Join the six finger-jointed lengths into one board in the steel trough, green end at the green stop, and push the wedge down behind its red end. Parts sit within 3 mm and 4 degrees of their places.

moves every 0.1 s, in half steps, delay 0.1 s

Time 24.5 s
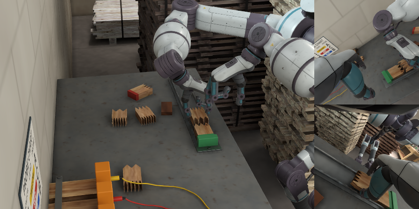C529 R536731660500600500598500519032t522522653i521594655m509556580e525666759 L553693610500600500598500517053t522492653i521393654m509445592e643663521

R502516496
R503512492
R504504483
R504502480
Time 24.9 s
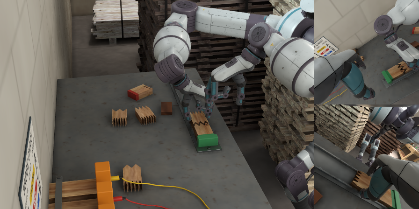C529 R536735659500600500598500519032t522522653i521594655m509556579e524668758 L553693610500600500598500517053t522492653i521393654m509445592e643663521

R504500480
R502500485
R502500487
R502500490
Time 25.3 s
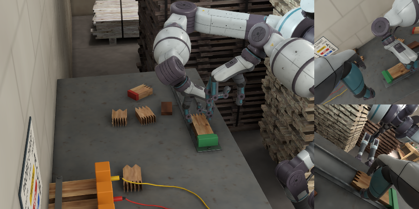C529 R537735656500600500598500519032t522522653i521594655m509556579e524668755 L553693610500600500598500517053t522492653i521393654m509445592e643663521

hold
hold
hold
R502502493t499512498i501488498 L475506484e497500503
Rt499500500i499500500e499508499 L448512471e491510502
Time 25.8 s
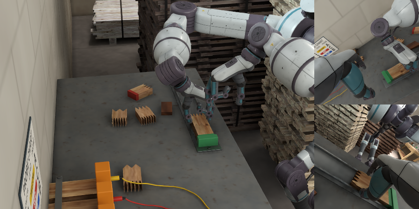C529 R537735655500600500598500520032t523522653i522594655m509556579e523668754 L553693610500600500599500517053t522492653i521393654m509445592e643663521

Ri500501500 L419520457500502500500e483518505
Rt499500500 L408528451e477524507
R499500499t499500500i500501500 L397524447501502501500e474520510
R501496501i500501500 L397524447500502503500e472520511
